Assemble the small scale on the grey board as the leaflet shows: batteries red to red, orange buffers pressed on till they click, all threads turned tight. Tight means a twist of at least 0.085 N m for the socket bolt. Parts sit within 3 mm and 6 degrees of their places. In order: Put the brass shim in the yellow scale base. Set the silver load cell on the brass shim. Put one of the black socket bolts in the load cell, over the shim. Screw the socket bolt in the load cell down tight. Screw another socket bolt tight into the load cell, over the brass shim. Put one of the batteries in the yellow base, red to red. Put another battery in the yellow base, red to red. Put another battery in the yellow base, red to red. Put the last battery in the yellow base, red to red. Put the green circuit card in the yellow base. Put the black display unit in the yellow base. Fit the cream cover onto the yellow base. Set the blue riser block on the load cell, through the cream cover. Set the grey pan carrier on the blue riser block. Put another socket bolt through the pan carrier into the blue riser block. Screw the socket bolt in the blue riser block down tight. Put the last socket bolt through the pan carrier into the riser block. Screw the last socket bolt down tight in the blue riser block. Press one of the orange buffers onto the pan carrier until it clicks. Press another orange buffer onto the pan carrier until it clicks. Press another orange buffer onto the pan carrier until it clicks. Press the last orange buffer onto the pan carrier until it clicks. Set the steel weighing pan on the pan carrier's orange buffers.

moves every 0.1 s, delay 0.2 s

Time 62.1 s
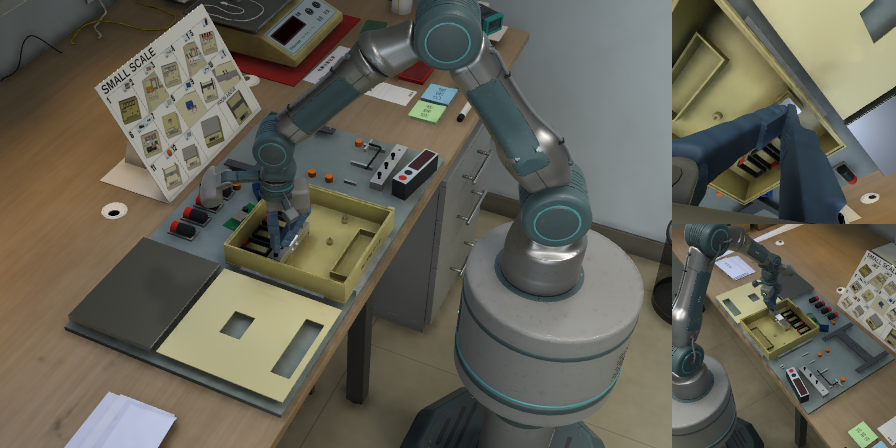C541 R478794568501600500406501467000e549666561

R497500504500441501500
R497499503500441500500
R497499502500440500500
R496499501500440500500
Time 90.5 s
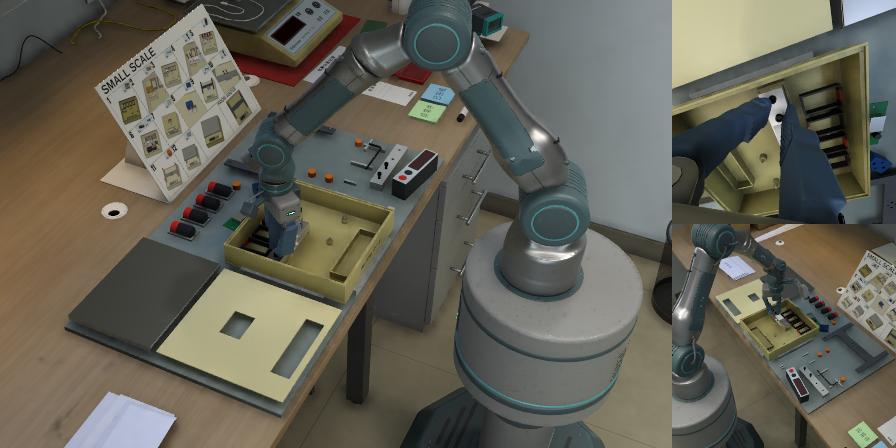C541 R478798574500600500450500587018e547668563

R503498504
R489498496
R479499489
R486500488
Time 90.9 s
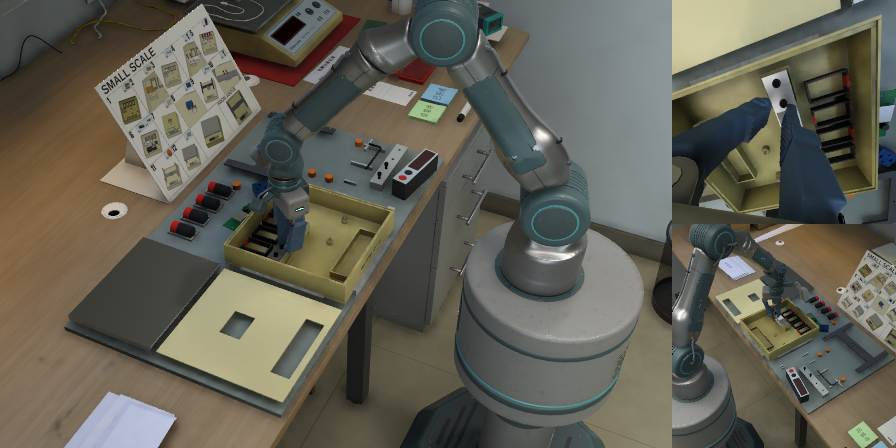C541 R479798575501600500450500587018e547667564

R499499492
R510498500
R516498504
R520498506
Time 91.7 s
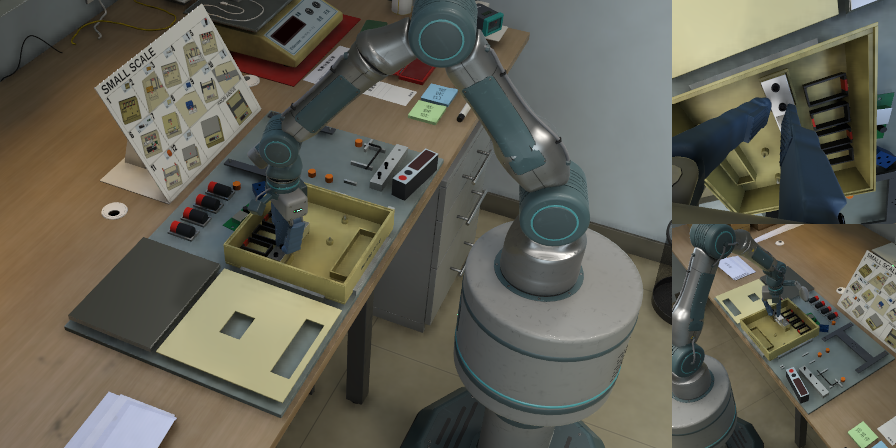C541 R481798576500600500450500587018e549667564

R479499489
R486500488
R499499492
R509498499
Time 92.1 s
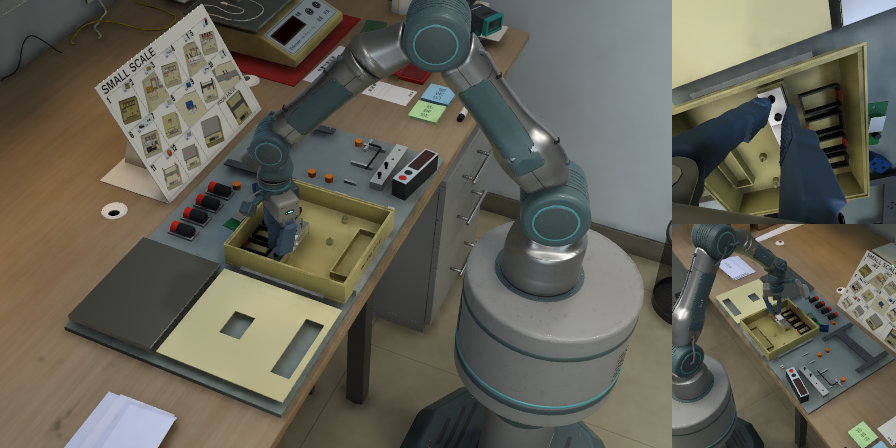C541 R475798572501600500450501587018e545669563

R516498504
R521498506
R520498507
R513499506
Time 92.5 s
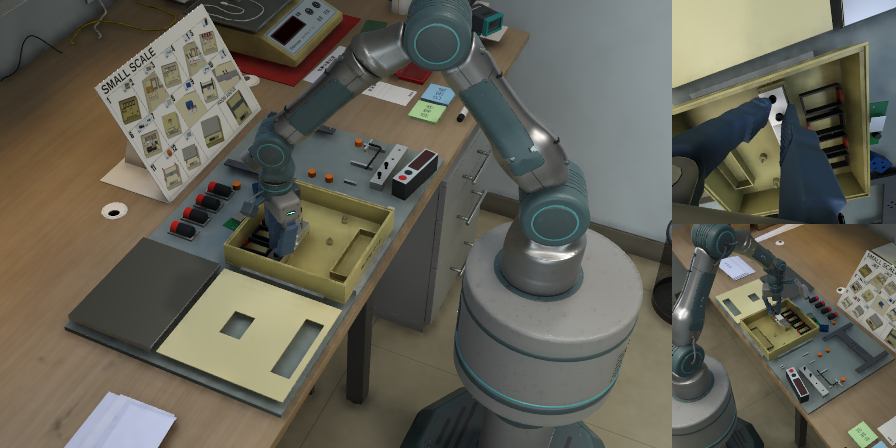C541 R479798574500600500450500587018e548667563

R503499504
R490499496
R479499490
R486499488
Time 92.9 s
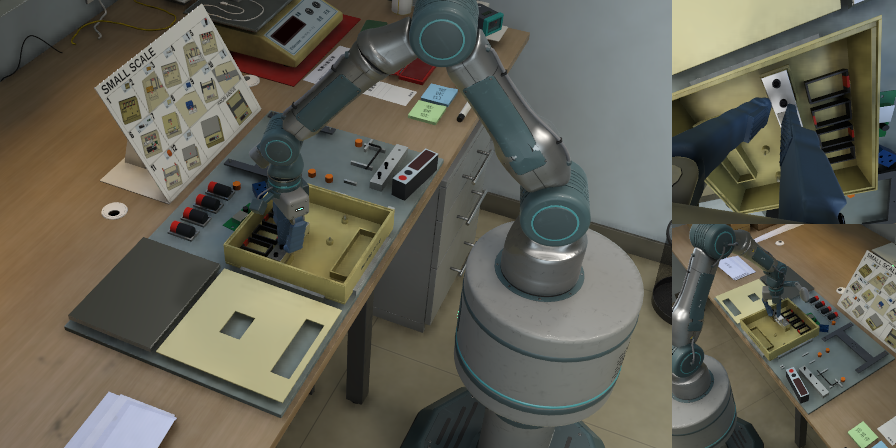C541 R479798575501600500450501587018e547667564

R498499492
R510498499
R516498504
R521498506
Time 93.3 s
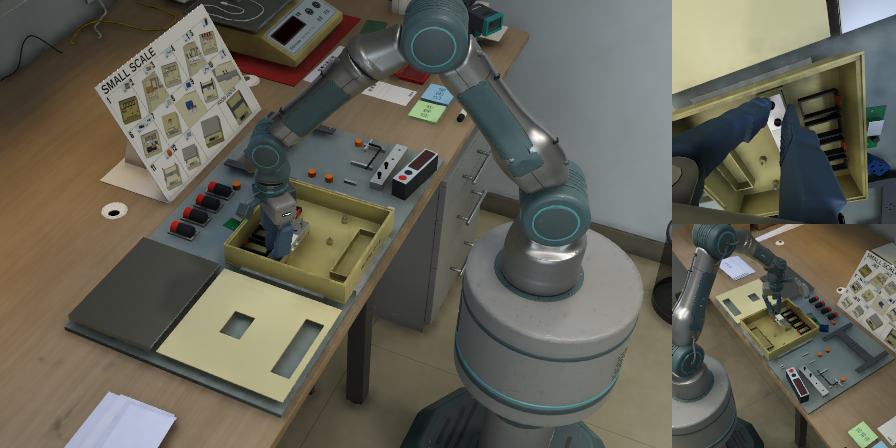C541 R475798573500600500450500587018e546669563

R521499507
R515499507
R508499506
hold
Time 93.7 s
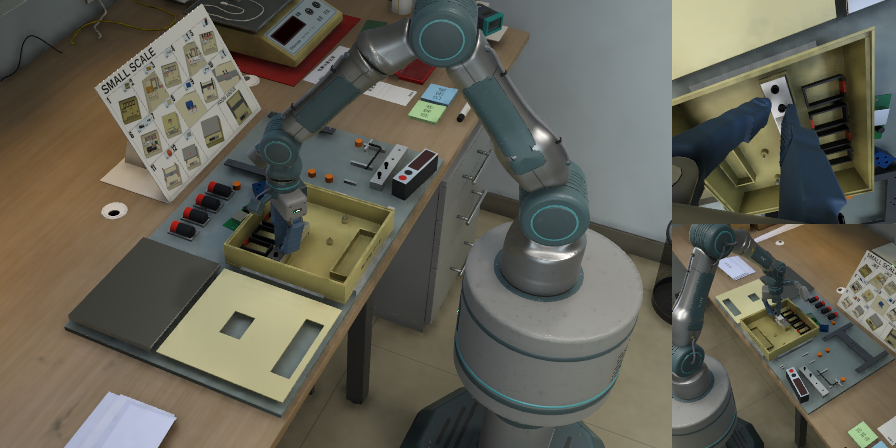C541 R480798575499600500450500587018e549666564

R500499502
hold
hold
R501491500500497500500
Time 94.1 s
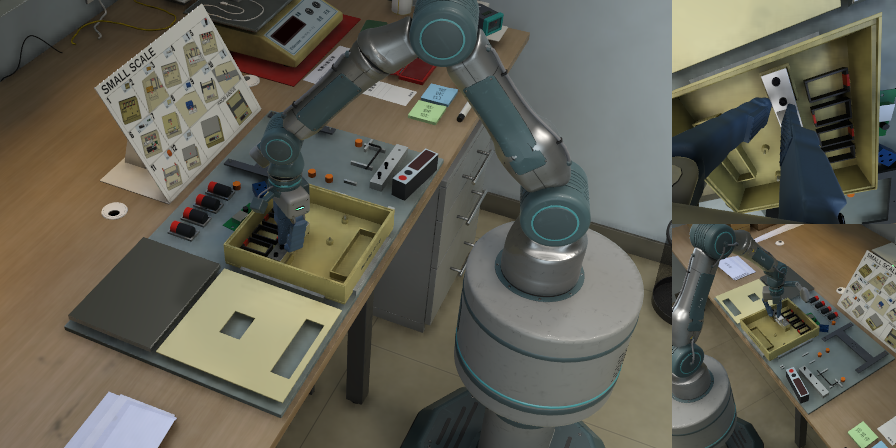C541 R481798576501600500450501587018e549667565

R501483499500491500500
R500485491500473500500
R499494484500455500482
R500499488500446500500
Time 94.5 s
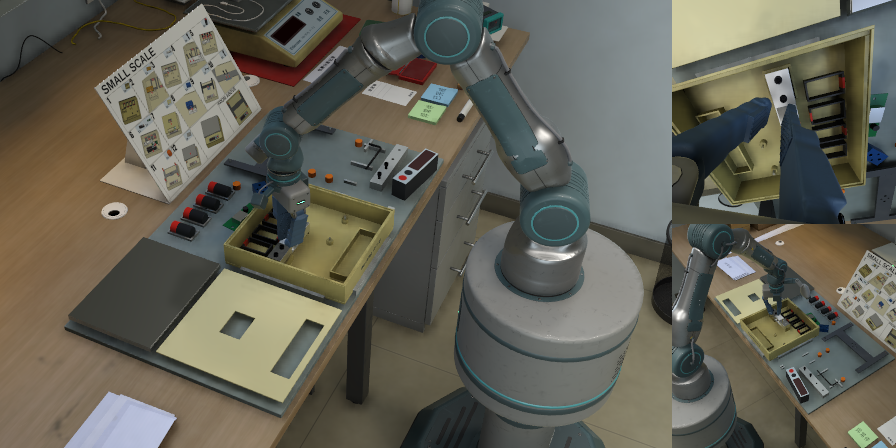C541 R481794575501600500435501576018e551665564

R502499498500445501500
R502499505499445501500
R502499505499445500500
R500500505500445500500
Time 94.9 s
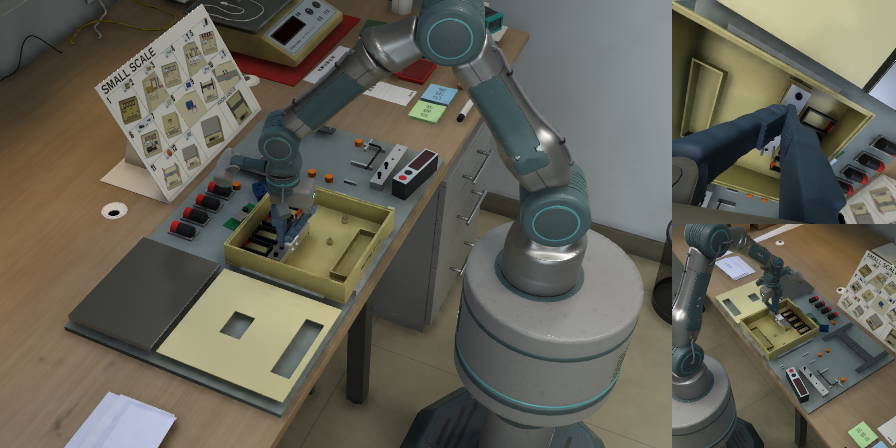C541 R481794573501600500400501505000e551665562

R499499504500445501500
R499499504500444501500
R498499503500444500500
R497499502500445500500
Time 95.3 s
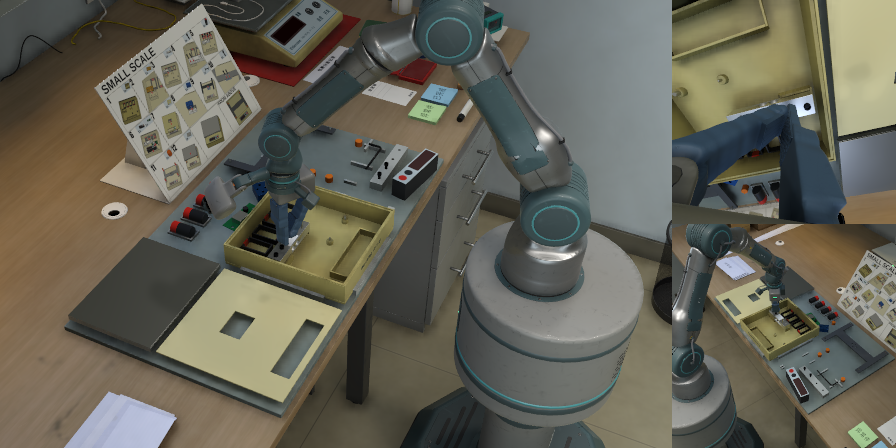C541 R480794574500600500429500430000e551665563

R497499502499445500500
R497500501499445500500
R496500500500445500500
R497499499500445500500
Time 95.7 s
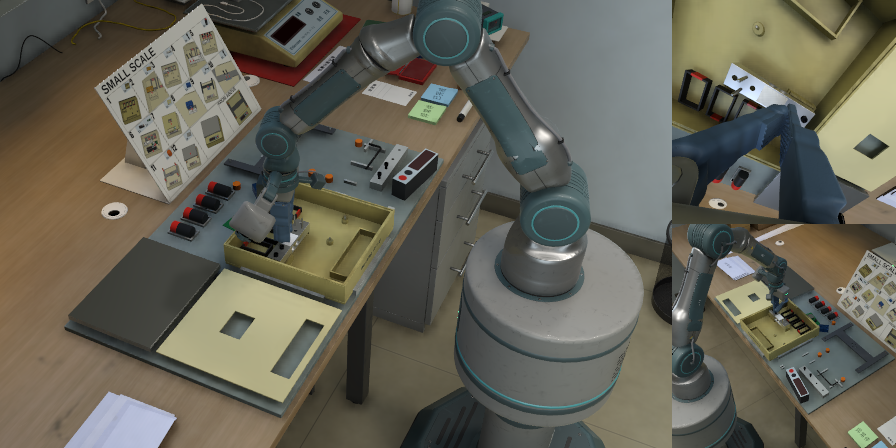C541 R478794575500600499503499400000e549666564

R498499498500444500500
R498499497500444500500
R498499497500445500500
R498499497500445500500
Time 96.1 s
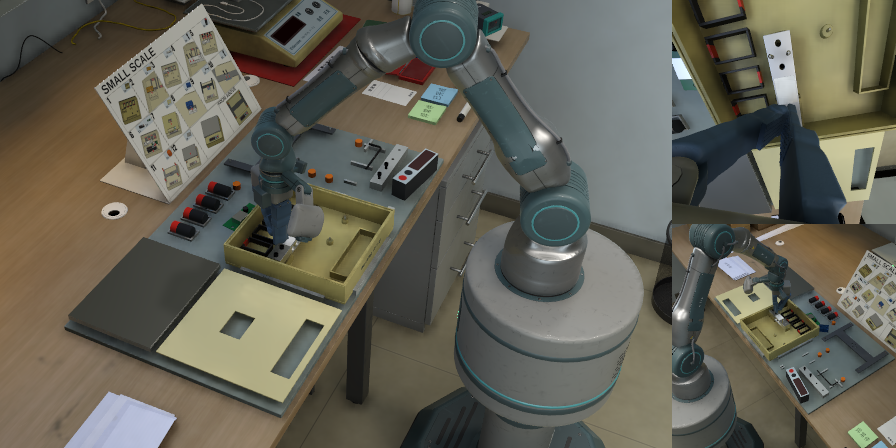C541 R477794574501600499576499435000e548667564

R499499496500445501500
R501500495500445501500
R503500496500445500500
R503499497501445500500
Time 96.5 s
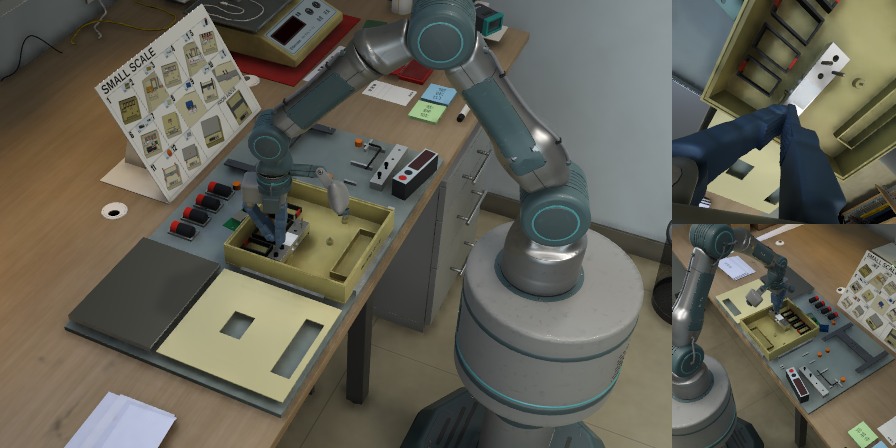C541 R476795573501600499600499501000e548667563

R503499497501445501500
R504499497500444501500
R504500497500448500500
R503503499500468500500
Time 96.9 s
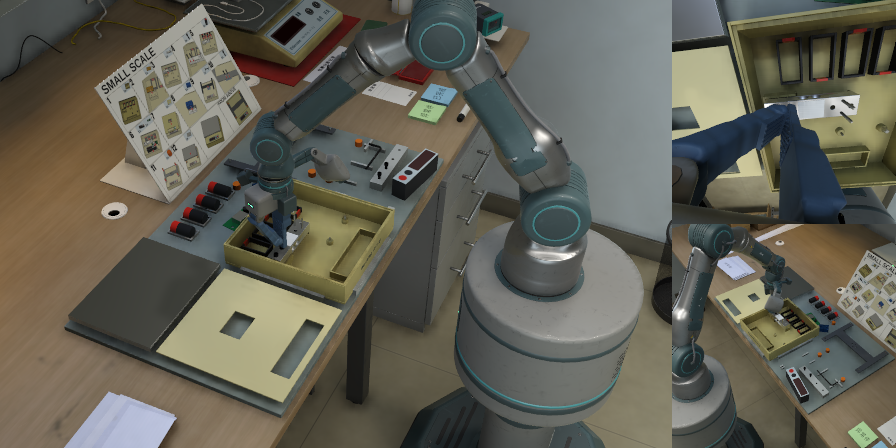C541 R477795571501600500559500581000e548667562

R502507500500489500500
R502507500
R502505500
hold
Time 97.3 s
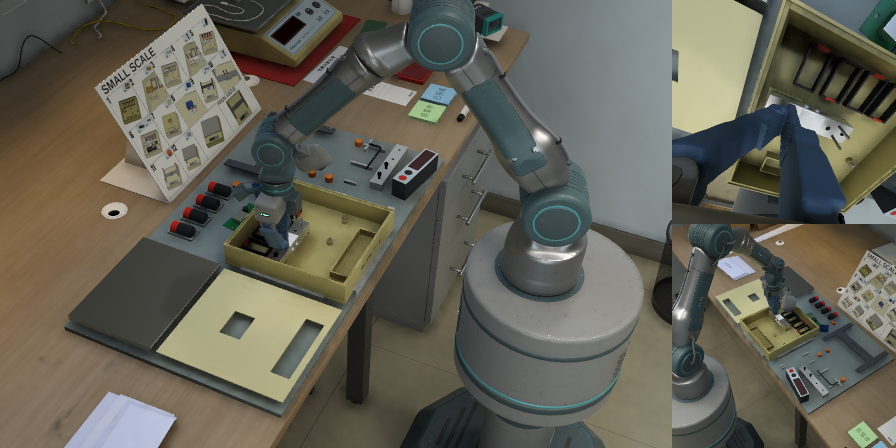C541 R478797571501600500533500594000e547668562

R502503500500500500500
hold
hold
R502510500
R501516500500504500500
